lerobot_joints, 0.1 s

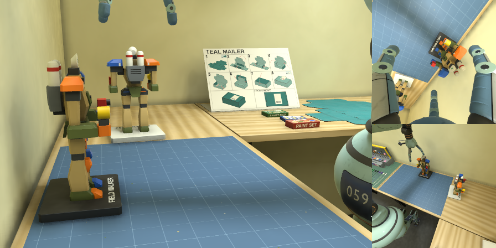R joints 26 16 74 6 78 -12, 475 -214 1137, 6 0 -100, 97 -25 6, 142, tips 0 -82 146, 71 41 146, -71 41 147. Torso joints 236. Base. Camera 697 442 1099, -45 -86 -23, -89 46 0
{"j1.pos": 26.1, "j2.pos": 16.1, "j3.pos": 74.0, "j4.pos": 5.8, "j5.pos": 78.4, "j6.pos": -12.3, "grip.pos": 100, "thumb_x.pos": 0.0, "thumb_y.pos": -82.2, "thumb_z.pos": 146.2, "index_x.pos": 71.4, "index_y.pos": 41.1, "index_z.pos": 146.4, "middle_x.pos": -70.9, "middle_y.pos": 41.1, "middle_z.pos": 146.6, "t1.pos": 235.8, "forward.pos": 0.0, "left.pos": 0.0, "turn_left.pos": 0.0}

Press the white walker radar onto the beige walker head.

{"done": true}
